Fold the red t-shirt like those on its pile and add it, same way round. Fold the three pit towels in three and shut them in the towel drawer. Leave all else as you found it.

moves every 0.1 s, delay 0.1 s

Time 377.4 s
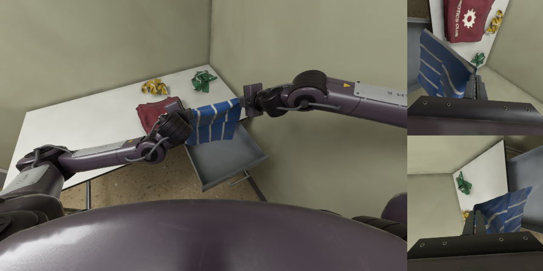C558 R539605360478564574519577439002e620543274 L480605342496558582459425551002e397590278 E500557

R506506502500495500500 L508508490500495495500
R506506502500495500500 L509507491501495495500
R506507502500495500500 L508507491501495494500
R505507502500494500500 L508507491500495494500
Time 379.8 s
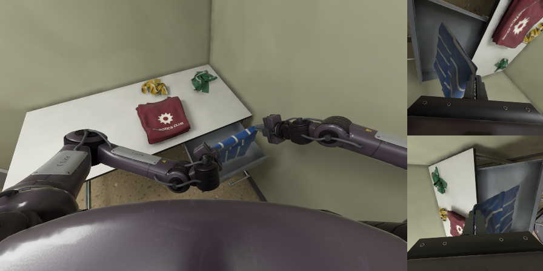C558 R564635342470574560533567434002e631553248 L507635314506569572439445558002e416590292 E500557

R510511488498500499500 L509511487497502498500
R509512487498500499500 L509512487498502498500
R509511488 L509511488498502499500
R505506492499500499500 L505506492
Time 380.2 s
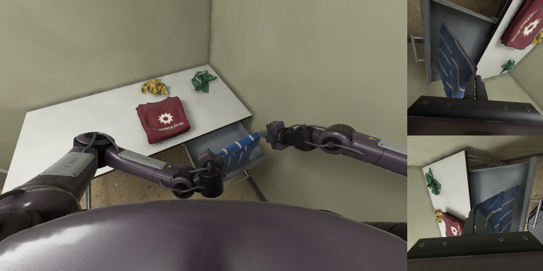C558 R568640337471576558534565432002e631554243 L511640309509572569440449561002e420593291 E500557

hold
hold
hold
hold
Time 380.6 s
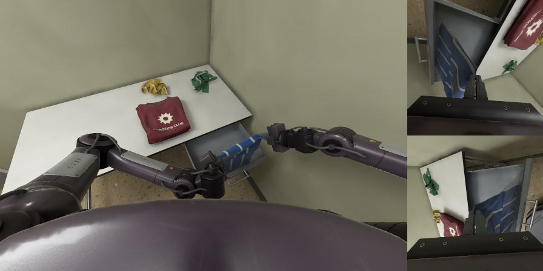C558 R569641336471577557535564431002e631554243 L511641308509572569440449561002e420594291 E500557

hold
hold
hold
hold
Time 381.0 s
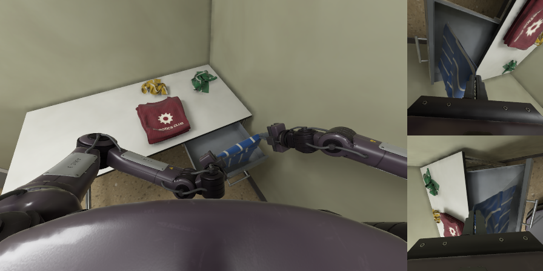C558 R569640336471577557534564431002e631554243 L511640308509572569440449561002e420594291 E500557

hold
hold
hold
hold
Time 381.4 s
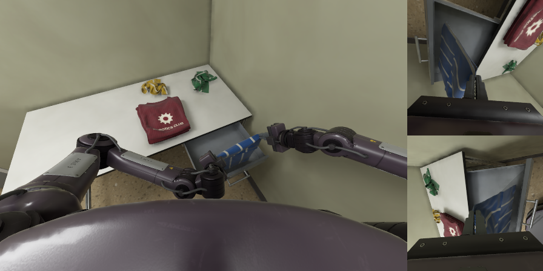C558 R569640336471577557534564431002e631554243 L512640308509572569440449561002e420594291 E500557

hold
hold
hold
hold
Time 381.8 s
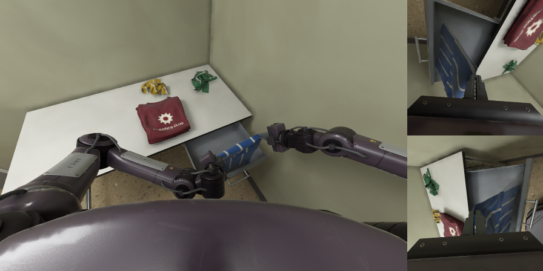C558 R569640336471577557534564431002e631554243 L511640308509572569440449561002e420594291 E500557

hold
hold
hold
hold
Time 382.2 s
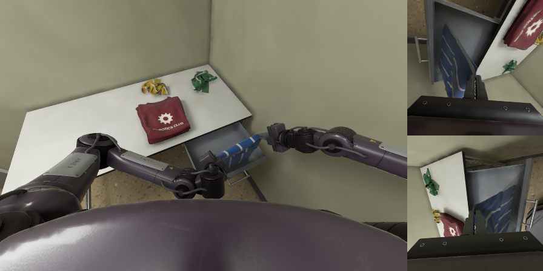C558 R569640336471577557534564431002e631554243 L511640308509572569440449561002e420594291 E500557

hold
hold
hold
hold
